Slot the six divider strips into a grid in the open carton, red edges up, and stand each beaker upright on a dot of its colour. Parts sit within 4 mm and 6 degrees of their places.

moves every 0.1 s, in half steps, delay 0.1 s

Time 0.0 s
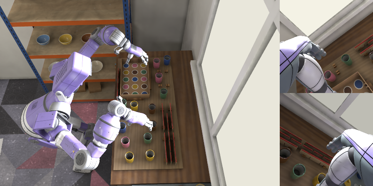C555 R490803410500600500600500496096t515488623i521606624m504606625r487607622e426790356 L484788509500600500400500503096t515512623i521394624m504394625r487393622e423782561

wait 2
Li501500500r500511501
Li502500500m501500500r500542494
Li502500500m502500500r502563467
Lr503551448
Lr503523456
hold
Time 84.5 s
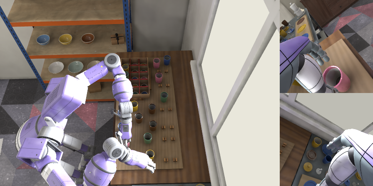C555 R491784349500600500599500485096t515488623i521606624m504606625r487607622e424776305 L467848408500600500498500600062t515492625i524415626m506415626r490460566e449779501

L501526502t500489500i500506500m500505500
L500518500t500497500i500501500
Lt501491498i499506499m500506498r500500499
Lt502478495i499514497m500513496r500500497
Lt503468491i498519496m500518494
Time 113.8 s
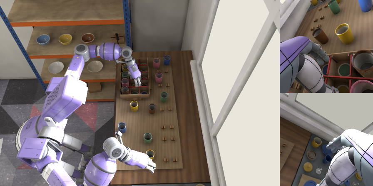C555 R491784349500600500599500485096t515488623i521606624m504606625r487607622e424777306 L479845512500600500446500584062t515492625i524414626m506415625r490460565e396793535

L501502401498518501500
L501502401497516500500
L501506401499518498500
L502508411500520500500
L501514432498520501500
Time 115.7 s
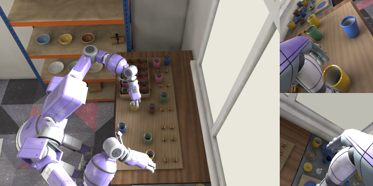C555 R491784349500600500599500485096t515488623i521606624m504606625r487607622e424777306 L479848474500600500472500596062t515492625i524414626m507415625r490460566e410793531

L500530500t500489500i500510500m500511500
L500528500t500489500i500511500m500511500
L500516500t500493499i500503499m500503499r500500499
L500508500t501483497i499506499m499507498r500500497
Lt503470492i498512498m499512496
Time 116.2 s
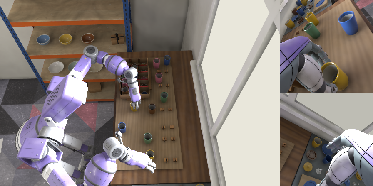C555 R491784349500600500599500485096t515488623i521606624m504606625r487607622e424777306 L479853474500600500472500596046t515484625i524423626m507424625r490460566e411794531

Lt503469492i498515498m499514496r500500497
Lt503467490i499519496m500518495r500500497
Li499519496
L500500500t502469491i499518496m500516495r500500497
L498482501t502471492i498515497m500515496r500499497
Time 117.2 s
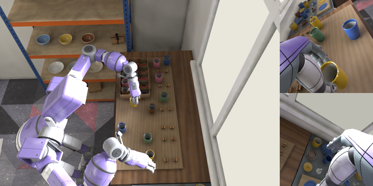C555 R491784349500600500599500485096t515488623i521606624m504606625r487607622e424777306 L479840478501600500472500596044t515482624i524423625m506424625r490458557e408792532

L498468587501468502500r500499499
L499480594500470500500
L499492597500474500500t502481496i499510498
L500498598500478500500t502480496m499510497
L500502595500478500500t502479496
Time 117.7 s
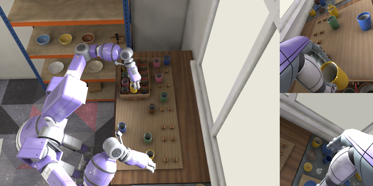C555 R491784349500600500599500485096t515488623i521606624m504606625r487607622e424777306 L479832501500600500448500585044t515483624i524423625m507424625r490457556e397792534

L498504589500476500500t502478495i499511498m500511497e483506504
L499506565501478502500t502477495i498512498e484506503
L500506538503480500500t502476495m500511497e486504501
L500504518502486499500e488500502
Li499512498e494500502
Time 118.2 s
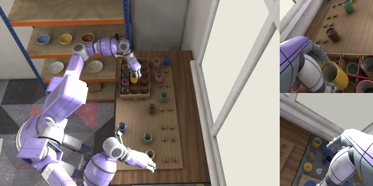C555 R491784349500600500599500485096t515488623i521606624m504606625r487607622e424777306 L479834521500600500431500573044t515482624i524423625m506425625r490457556e392793535

hold
hold
hold
hold
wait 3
L502524499
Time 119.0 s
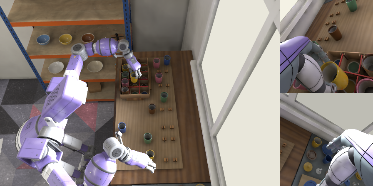C555 R491784349500600500599500485096t515488623i521606624m504606625r487607622e424777306 L479834522500600500430500571044t515482624i524423625m506425625r490457556e392793535

L503550500
L503566500
L501572502
L500560500
L500540500
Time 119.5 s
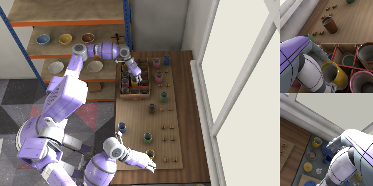C555 R491784349500600500599500485096t515488623i521606624m504606625r487607622e424777306 L479849522500600500430500571044t515482624i524423625m506425625r490457556e392793535

L500522500
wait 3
Lt501488498i499506499m500506499
L498500501t499500500i500501500m500501500
Lt500501500i500499500m500499500
L500498500t500501500i500498500m500498500
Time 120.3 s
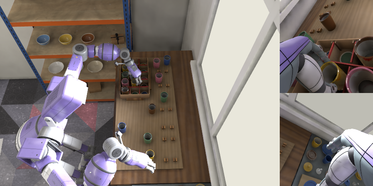C555 R491784349500600500599500485096t515488623i521606624m504606625r487607622e424777306 L479852522500600500430500571046t515484625i524423625m506424625r490457556e393793535

L500478497t500501500i500498500m500498500
L502458490500502500500t500502500i500497500m500497500
L508452462500508500500t500508500i500492500m500492500r500501504
L515460430501512502500t500507500i500494500m500493500r500502506
L521472408500514500500r500503507
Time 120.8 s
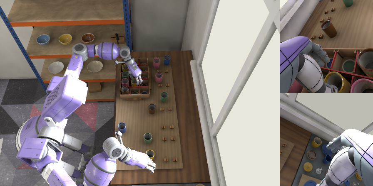C555 R491784349500600500599500485096t515488623i521606624m504606625r487607622e424777306 L481844516500600500433500574058t515489625i524416625m506417625r490458558e393793535

L521488400500512500500t500501500r500501505
L520498395500512500500r500500504
L524502393498512501500
L524504393498514501500r500500502
L524504393499514498500
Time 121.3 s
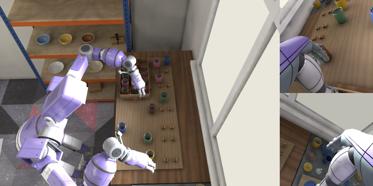C555 R491784349500600500599500485096t515488623i521606624m504606625r487607622e424777306 L486842488499600500442499581063t515492625i524415625m506415625r490460565e404792533

Re498500501 L522504397499514498500e563494479
L521506393500514500500e571490473
L524504393500512500500e571494467
L524506393500510500500e571498463
L522506394499508498500e571496457
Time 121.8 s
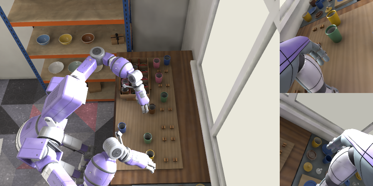C555 R491784349500600500599500485096t515488623i521606624m504606625r487607622e424777306 L492843459499600501453499588062t515492625i524415625m506415625r490460566e423792526

L522506397499508498500e569498451
L522506394499510498500e571500445
L523506396497512500500e571496435
L522512397498514501500e567502430
L521510400499514498500e561504427
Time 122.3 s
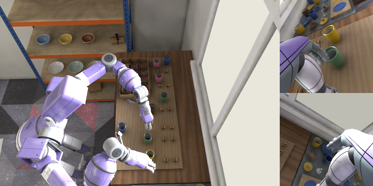C555 R491784349500600500599500485096t515488623i521606624m504606625r487607622e424777306 L498845430500600500462500592062t515492625i524414625m506415625r490460566e442791511

L515518423500516500500e546512439
L511512450499514498500
L504510476499508498500
hold
hold
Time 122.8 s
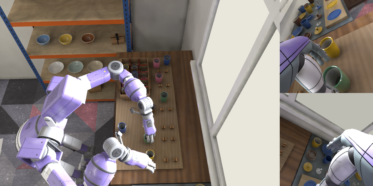C555 R491784349500600500599500485096t515488623i521606624m504606625r487607622e424777305 L501848415500600500472500596062t515492625i524414625m506415625r490460566e453793497

L498502501500500500500
L500502500
hold
L500508500t500495500i500506500m500506500
L500522503t500489500i500511500m500511500
L500528503t500489500i500511500m500511500
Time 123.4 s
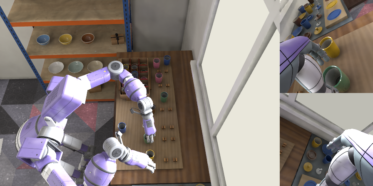C555 R491784349500600500599500485096t515488623i521606624m504606625r487607622e424777305 L501849415500600500472500596060t515491625i524416625m506416625r490460566e453793497

L501522502t500496500i500502500m500502500
L500516500t501486498i499505499m500505498r500500498
Lt502473494i498512498m500511497r500500497
Lt503467491i498516497m500515495
Lt503469491r500500497
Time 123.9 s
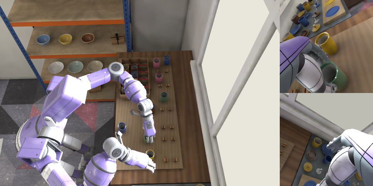C555 R491784349500600500599500485096t515488623i521606624m504606625r487607622e424777305 L501854415500600500472500596044t515483624i524423625m506424625r490460564e453796497

Lt504467490i498519496m500518495r500500497
Lt503468491m499517495
L500488500t503470492i498518497m499516496r500500497
L500466503t503473493i499515497m500514496
L497442518500498500500t502477494i499513498m501511497r500499497
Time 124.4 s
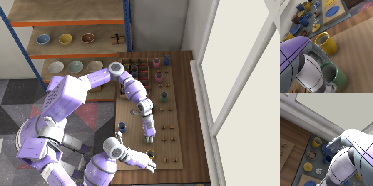C555 R491784349500600500599500485096t515488623i521606624m504606625r487607622e424777305 L501853415500600500472500596043t515482624i524424625m505425625r490460560e453795497

L489428540500494500500t501480496i499511498m501510498e478460533
L484430565500488500500t501483497i498509499m500508499r500499498
L479444585500484500500t501484497r500499498
L476462594500482500500r500499499
L476476597501484502500r500499499
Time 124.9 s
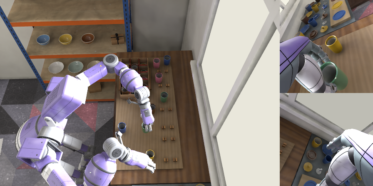C555 R491784349500600500599500485096t515488623i521606624m504606625r487607622e424777305 L498837429500600500464500593044t515483624i524424626m506424626r490458556e444788509

L476484600501484502500t501482497i499510498m500509497
L474490601500486500500t501481496i499511498m500510497
L473494602500488500500t502480496
L474498604501490502500t502478496i499511498
L474498604501490502500m500510497
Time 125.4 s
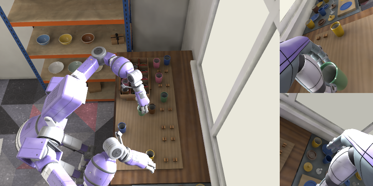C555 R491784349500600500599500485096t515488623i521606624m504606625r487607622e424777305 L491832456501600500451501587044t515483624i524424625m506425625r490457556e424789525

L475500603501490502500
L474500604501490502500
L474500601500488500500
L474502601500486500500
L476504600501484502500e444510510
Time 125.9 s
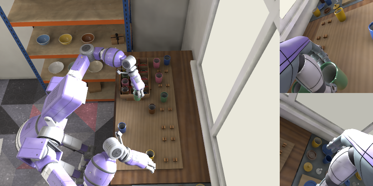C555 R491784349500600500599500485096t515488623i521606624m504606625r487607622e424777305 L484832485500600500442500582044t515483624i524424625m506425625r490457556e404791533

Re503504500 L479504585501482502500e454514507
L487504560500482500500
L494504536500486500500
L496504514
hold
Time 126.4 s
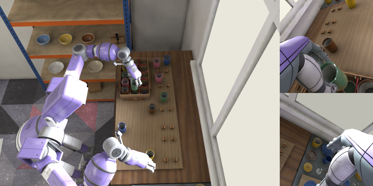C555 R491784349500600500599500485096t515488623i521606624m504606625r487607622e424777306 L480834505500600499431500572044t515483624i524424625m506425625r490457556e393793535

hold
L502516499
L502532499
L502546499
L500556497
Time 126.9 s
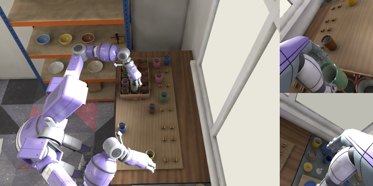C555 R491784349500600500599500485096t515488623i521606624m504606625r487607622e424777306 L480837505500600500430500572044t515483624i524424625m506425625r490457556e393793535

L499558498
L500550500
L500538500
L500528500
L500514500
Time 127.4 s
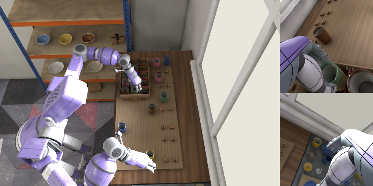C555 R491784349500600500599500485096t515488623i521606624m504606625r487607622e424777306 L480851504500600500430500572044t515483624i524424625m506425625r490457556e393794535

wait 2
Lt501489498i499506499m500505499
L500498500t500501500i500501500m500501500
Li500499500m500499500
L501496502t500501500i500498500m500498500
L500484500t500501500i500497500m500497500
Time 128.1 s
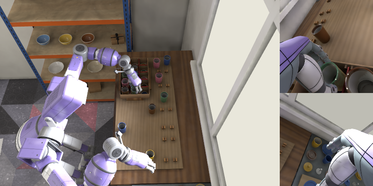C555 R491784349500600500599500485096t515488623i521606624m504606625r487607622e424777306 L480853504500600500430500572047t515486624i524424625m506425625r490457556e393794535

L502472493t500502500i500497500m500497500
L506470469500504500500t500507500i500492500m500492500r500501504
L513476440500506500500t500506500r500502506
L520484417500506500500t500504500i500496500r500502508
L521490400500506500500
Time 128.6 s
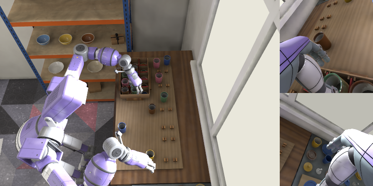C555 R491784349500600500599500485096t515488623i521606624m504606625r487607622e424777306 L481847498500600500432500573061t515491624i524416626m506416625r490459559e395793535

L524492393500506500500r500500504
L524496393500506500500t500499500i499500500r500500502e568494486
L524498393e573492479
L523498396499504498500r500500501e572492475
L522500397500504500500e576488469
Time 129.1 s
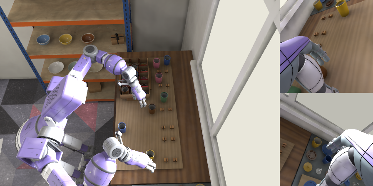C555 R491784349500600500599500485096t515488623i521606624m504606625r487607622e424777306 L487845469500600500436499577062t515492624i524415625m506415625r490460565e413792530

L523498396500504500500e580492458
L524500393499506498500e580492453
L523502396499506498500
L522500397500504500500
L522500394500504500500
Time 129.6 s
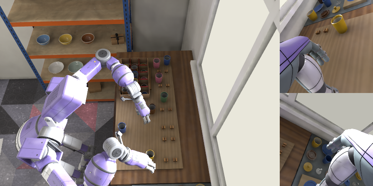C555 R491784349500600500599500485096t515488623i521606624m504606625r487607622e424777306 L493845440500600501440499580062t515492624i523415625m506415625r490459566e434790518

L522502394499504498500
L523502396499504498500e562492424
L523502396499504498500
L523502396499504498500
L521508400500506500500
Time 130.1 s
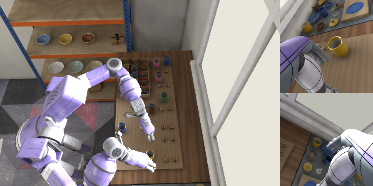C555 R491784349500600500599500485096t515488623i521606624m504606625r487607622e424777306 L499845411500600501443499582062t515492624i523415625m506415625r490459566e453788497

L520508401500508500500e537504413
L516514425499506498500e525504430
L511514447499506498500
L505508475
hold
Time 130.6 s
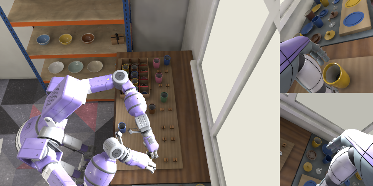C555 R491784349500600500599500485096t515488623i521606624m504606625r487607622e424777306 L504848388500600501448499585062t515492624i523415625m506415625r490459566e462790476

hold
hold
hold
hold
L500516500t500495500i500505500m500506500
L501530502t500489500i500511500m500511500
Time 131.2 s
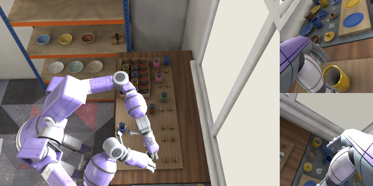C555 R491784349500600500599500485096t515488623i521606624m504606625r487607622e424777306 L504849387500600500448500586062t515492624i523415625m506415625r490459566e462791475

L501528502t500498500i500504500m500504500
L500518500t501491499i500504500m500504499r500500499
L500508500t502480497i499508499m500508498r500500497
L500502500t503467492i499516497m500515496
Lt502468491i499517497m499516496r500500497
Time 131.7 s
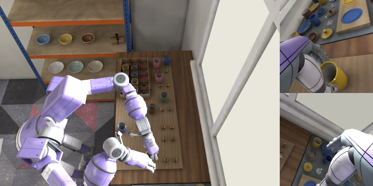C555 R491784349500600500599500485096t515488623i521606624m504606625r487607622e424777306 L504854387500600500448500586045t515483624i523422626m506423625r490459565e462794475

Lt502467490i499519496m499518495r500500497
hold
L500498500t503470491i498518496m500516495r500500497
L500478503t502473493i498516497m500515496
L499452508t502477494i498513498m500512497r500499497
